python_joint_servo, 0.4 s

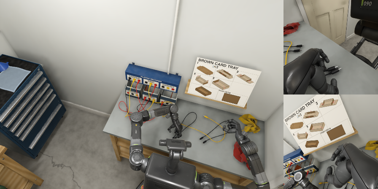R joints 147 89 -97 124 -77 55 -93, 425 -263 370, 31 85 -42, 94 -35 -1, 9, tips 17 29 106, 18 64 108, 6 43 74, -10 40 66, -22 39 59. L joints 91 23 -86 78 130 -90 -47, 407 38 45, -46 19 -87, 38 92 0, 33, tips 15 -13 109, 15 -80 111, 6 -44 74, -10 -40 66, -22 -39 60. Torso joints 197. Base. Camera -366 38 1602, 56 19 -81, 31 -95 -1
right.servo_j([2.563, 1.559, -1.689, 2.158, -1.352, 0.952, -1.616])
right.gripper.move(0.009)
right.move_thumb(0.017, 0.029, 0.106)
right.move_index(0.018, 0.064, 0.108)
right.move_middle(0.006, 0.043, 0.074)
right.move_ring(-0.010, 0.040, 0.066)
right.move_little(-0.022, 0.039, 0.059)
left.servo_j([1.587, 0.398, -1.506, 1.365, 2.260, -1.573, -0.827])
left.gripper.move(0.033)
left.move_thumb(0.015, -0.013, 0.109)
left.move_index(0.015, -0.080, 0.111)
left.move_middle(0.006, -0.044, 0.074)
left.move_ring(-0.010, -0.040, 0.066)
left.move_little(-0.022, -0.039, 0.060)
torso.move(0.197)
base.move(0.000, 0.000, 0.000)

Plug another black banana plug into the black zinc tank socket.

right.servo_j([2.563, 1.558, -1.689, 2.159, -1.353, 0.952, -1.614])
right.move_index(0.018, 0.065, 0.108)
right.move_middle(0.006, 0.044, 0.074)
left.servo_j([1.574, 0.511, -1.496, 1.554, 2.185, -1.457, -0.819])
left.move_thumb(0.015, -0.013, 0.110)
left.move_ring(-0.010, -0.040, 0.065)
left.move_little(-0.021, -0.039, 0.060)
